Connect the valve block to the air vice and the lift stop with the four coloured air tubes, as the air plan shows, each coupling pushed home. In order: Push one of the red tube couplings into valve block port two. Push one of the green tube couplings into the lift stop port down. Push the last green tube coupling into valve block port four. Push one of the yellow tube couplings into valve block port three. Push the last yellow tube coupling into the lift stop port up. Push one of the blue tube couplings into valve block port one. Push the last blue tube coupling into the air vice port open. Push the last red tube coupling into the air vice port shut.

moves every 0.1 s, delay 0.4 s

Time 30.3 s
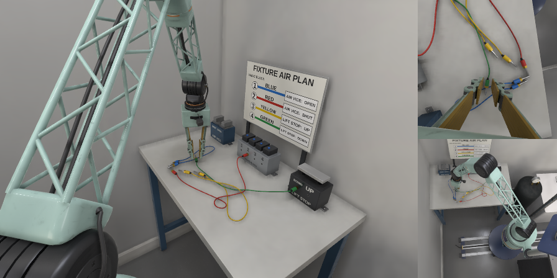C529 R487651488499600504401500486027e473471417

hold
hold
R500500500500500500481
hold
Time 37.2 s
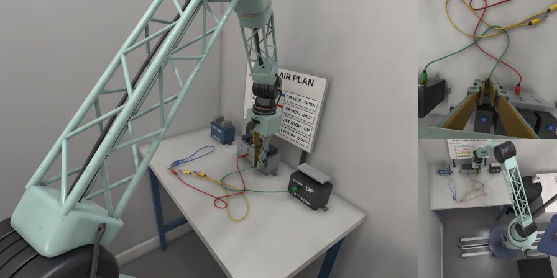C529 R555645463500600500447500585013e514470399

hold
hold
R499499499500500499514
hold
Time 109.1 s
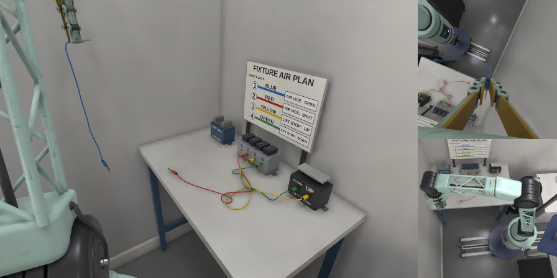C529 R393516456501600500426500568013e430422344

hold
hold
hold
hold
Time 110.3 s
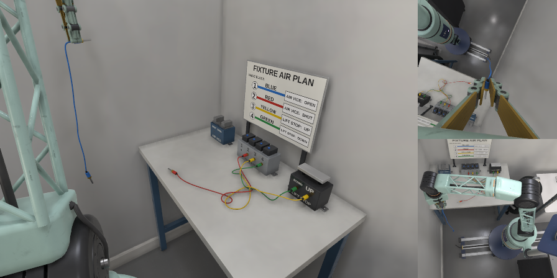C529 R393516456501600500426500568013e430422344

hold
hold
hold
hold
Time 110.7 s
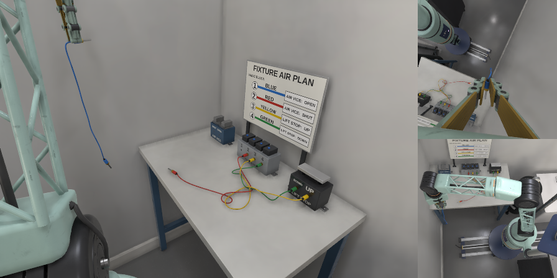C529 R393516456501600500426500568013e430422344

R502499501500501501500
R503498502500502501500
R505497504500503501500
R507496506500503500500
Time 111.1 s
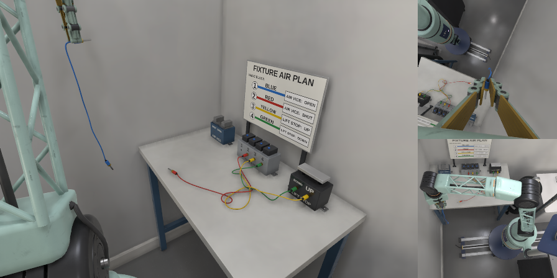C529 R393516456501600500426500568013e430422344

R509495508500504500500
R511495509500506500500
R513496510500508499500
R516496512500508499500
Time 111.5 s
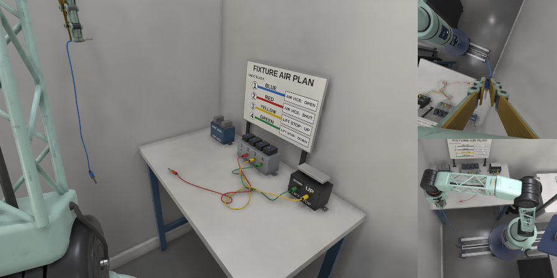C529 R395514458500600501429499570013e431422345

R518496515500509500500
R519495517500511500500
R522495518500512500500
R524496519500513499500
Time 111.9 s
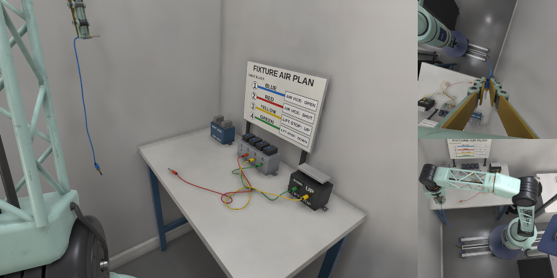C529 R401512462500600500437500577013e432423348

R527496521501514499500
R528496523501515499500
R530495524500517499500
R532497527500518499500
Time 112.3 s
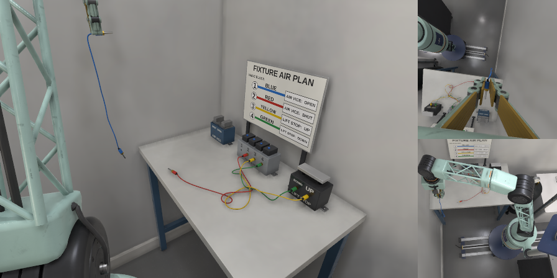C529 R410510470499600500451500587013e434425354

R533498528501518499500
R534498528501518499500
R533499527501519499500
R533502528501519499500
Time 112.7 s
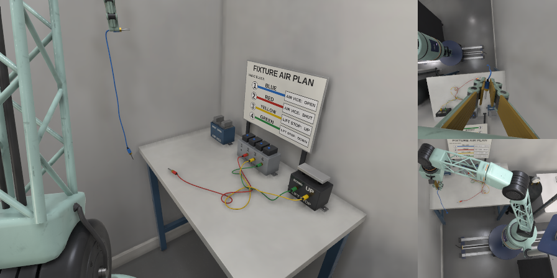C529 R422508480499600499474500597013e438428363

R534503528501518499500
R534504528501518499500
R532504526501518499500
R529504525501517499500
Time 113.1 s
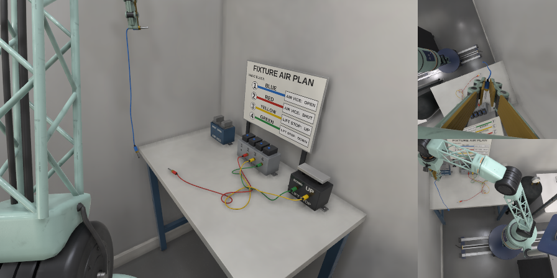C529 R437508491499600499502501600013e443434374

R527504523501515499500
R526504522501514499500
R523504519501513499500
R521504517501512499500
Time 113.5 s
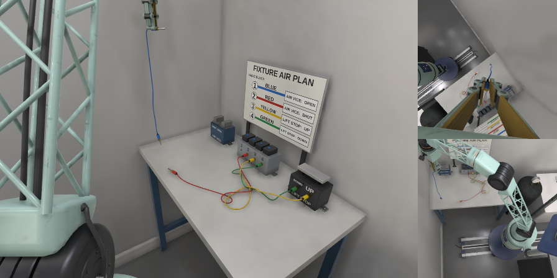C529 R451509502499600500528501596013e449441386

R519503516501510499500
R517503515500509499500
R514503512500508499500
R513504510500507499500
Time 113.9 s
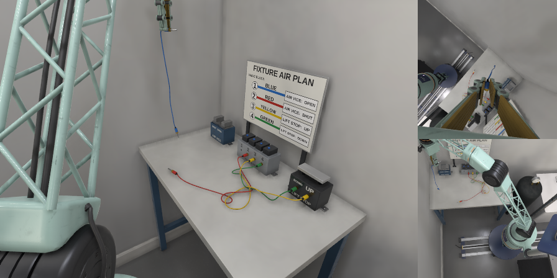C529 R461511511499600500546500589013e454447395

R511503508501506500500
R508504507501504500500
R506503505500503500500
R504502504500502500500
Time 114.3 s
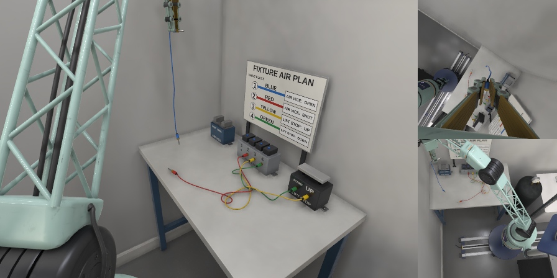C529 R468512516500600500557500582013e457453401

hold
hold
hold
hold
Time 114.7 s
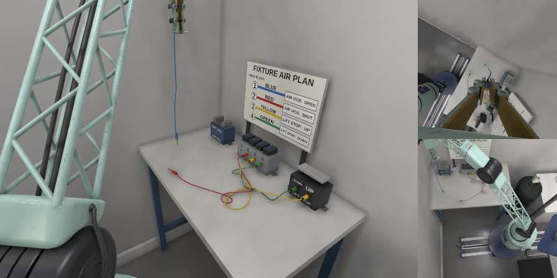C529 R471513518500600500561500579013e458455404

hold
hold
hold
hold
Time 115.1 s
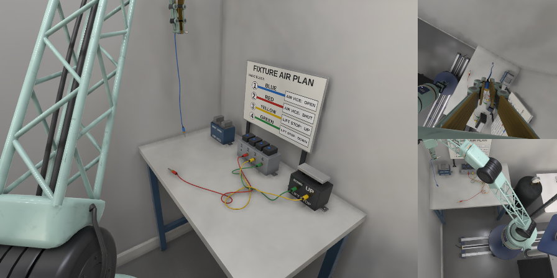C529 R471513519500600500561500579013e458455404

hold
hold
hold
hold
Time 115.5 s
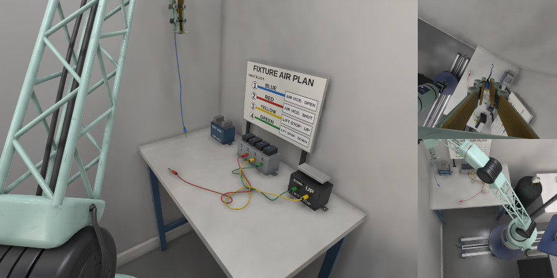C529 R471513519500600500561500579013e458455404

hold
R500502500
R500506499500501499500
R500512496
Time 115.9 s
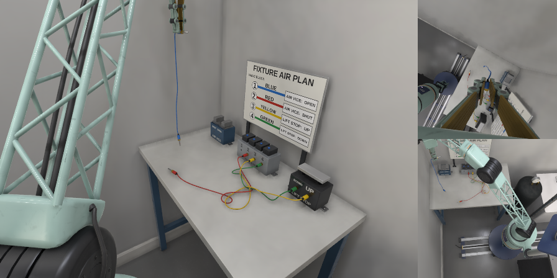C529 R471513519500600500561500579013e458455404

R500516493
R502520488501499500500
R503523483501498500500
R504524476501498500500
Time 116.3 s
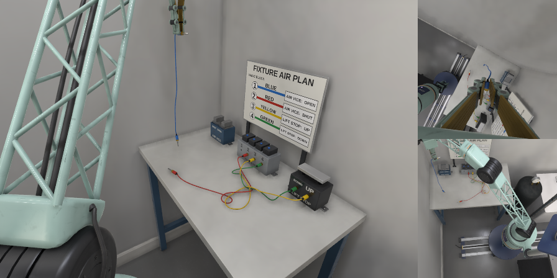C529 R471516518500600500562500579013e458454403

R505524472501497500500
R506524471500497500500
R506525471500496500500
R506528471499495500500
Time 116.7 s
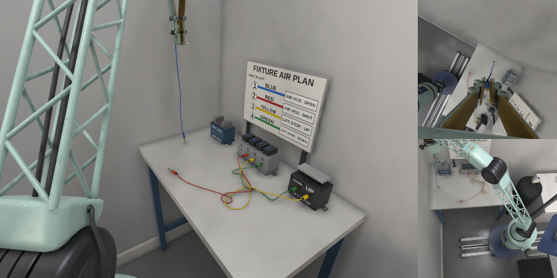C529 R472526511500600500560500580013e458447394

R506530470499494500500
R507534472499492500500
R507536473500490500500
R508537473500489500500
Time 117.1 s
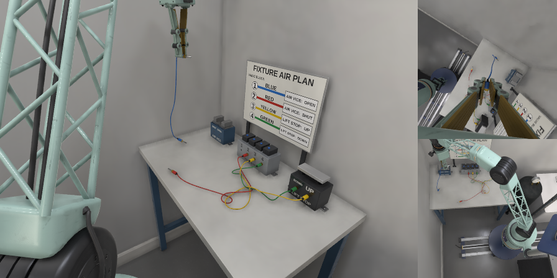C529 R474538498500600501555499583013e458438382

R508538472499489499500
R509540474499489499500
R509540476499488500500
R511541479500486500500
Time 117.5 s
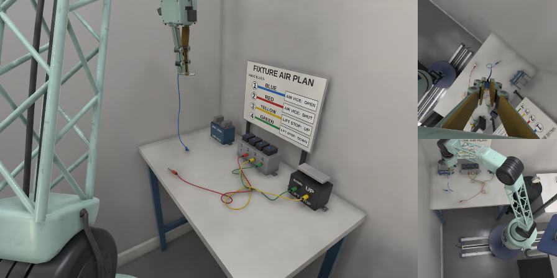C529 R477553487500600501543499590013e459434374

R513544482500484500500
R514545483500483500500
R515545484500482499500
R516545487500483499500
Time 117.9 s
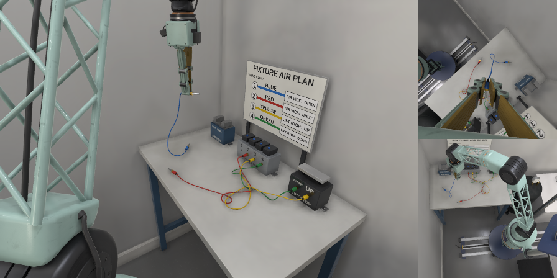C529 R481571476500600501525499597013e461433372

R517545491500483499500
R519545496500484500500
R521544501500484500500
R523544506500485500500
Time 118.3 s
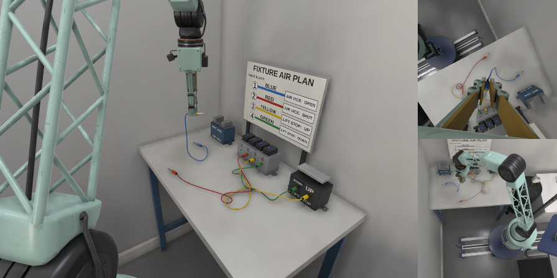C529 R487591470500600501499499600013e466436377

R524544509501485500500
R525542511501486500500
R526539512501488500500
R527535516501490499500
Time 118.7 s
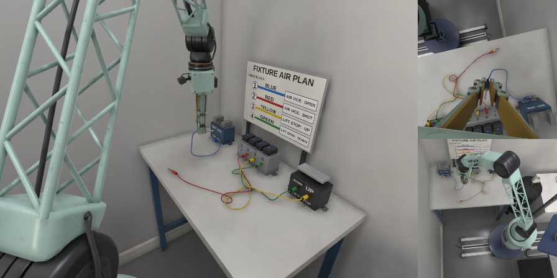C529 R496610470498600499475500597013e473444388

R529532518502491499500
R529528520502492499500
R529525520502494499500
R527523519501496499500
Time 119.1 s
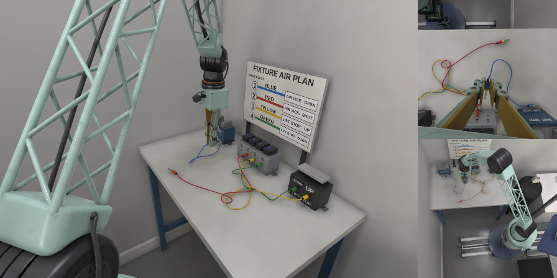C529 R507627475497600498458500591013e483456400

R525521517501498498500
R521517514502499498500
R516513511
R511508508
